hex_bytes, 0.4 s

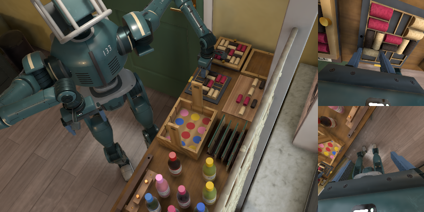R -375 869 526, 0 100 0, -91 0 -42, 110. L 91 1179 988, -5 100 -4, -50 -6 -87, 51. Base. Camera 1221, -11 82 55, 99 13 0

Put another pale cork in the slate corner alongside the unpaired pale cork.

8008008008008008000009288286D082880680088D800800800
